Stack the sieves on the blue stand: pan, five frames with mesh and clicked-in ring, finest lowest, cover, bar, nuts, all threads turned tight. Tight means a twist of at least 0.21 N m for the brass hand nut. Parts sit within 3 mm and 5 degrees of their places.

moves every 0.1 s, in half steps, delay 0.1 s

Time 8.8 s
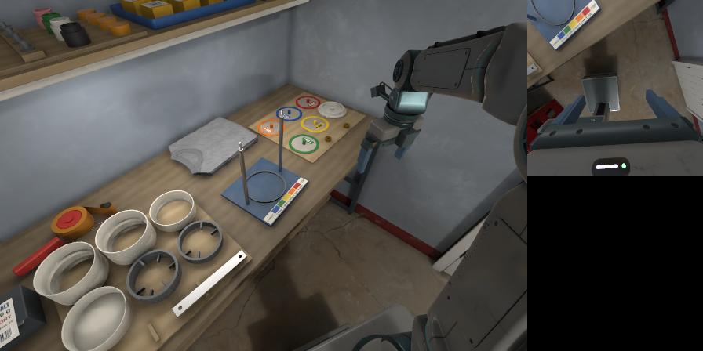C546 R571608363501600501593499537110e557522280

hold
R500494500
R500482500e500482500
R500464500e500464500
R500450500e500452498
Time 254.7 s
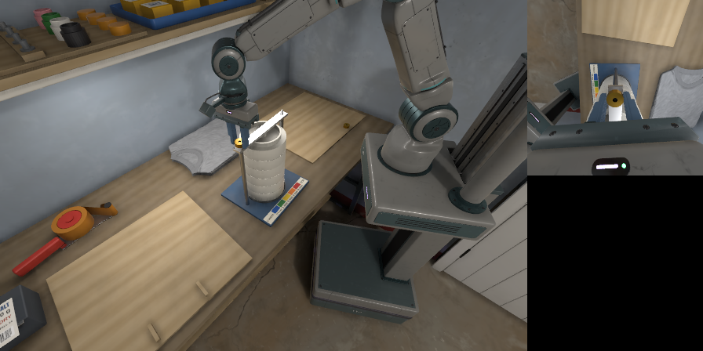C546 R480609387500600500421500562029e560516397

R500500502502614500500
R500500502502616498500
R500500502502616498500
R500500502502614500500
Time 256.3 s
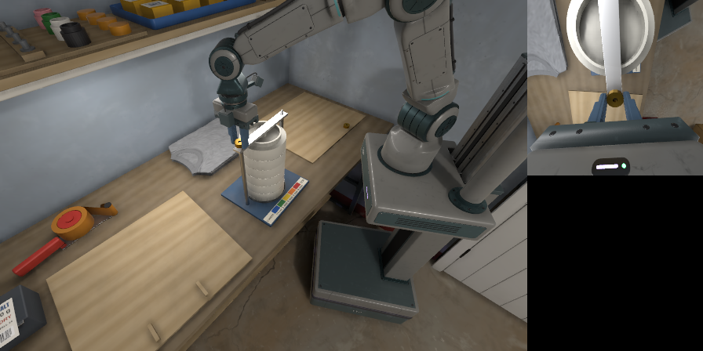C546 R480609387500600500574500433029e561518378

R498502502500570500500
hold
R498502502500504500500
hold
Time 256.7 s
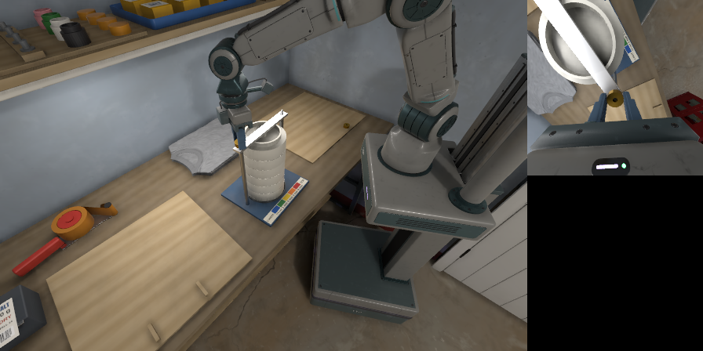C546 R480609387500600500541500409029e561519374

hold
R500500500500500500500
hold
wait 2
R500500502500498500510
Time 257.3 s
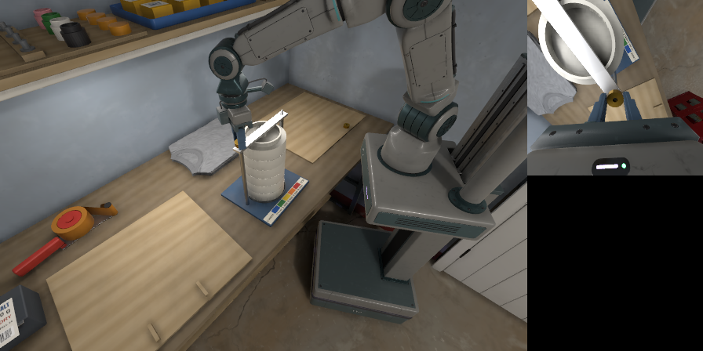C546 R480609387500600500540500408029e561519374

R500500502500498500509
hold
hold
R500500500500484500500
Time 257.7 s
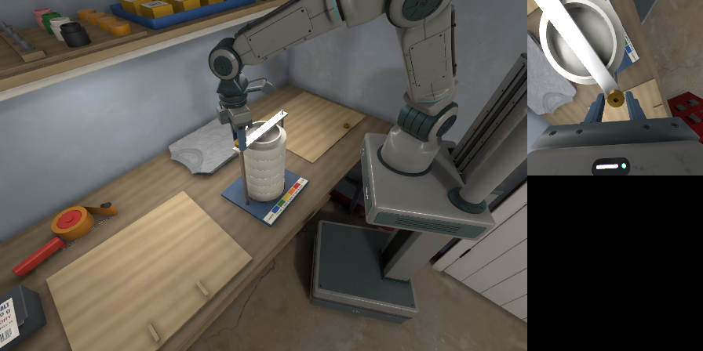C546 R480609387500600500541500409038e561519374

R500502500500444500500
R498502502500408500500
R500500500500390500500
R500500500498388500500
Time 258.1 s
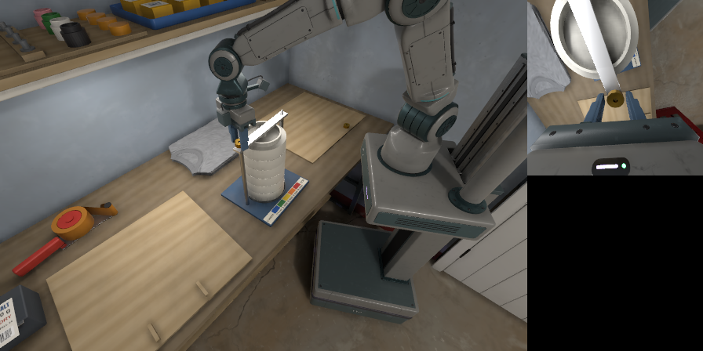C546 R480609387500600500569500428038e561518376

R502500500498388500500
R500500502498388502500
R500500500498388502500
R500500500498388500500
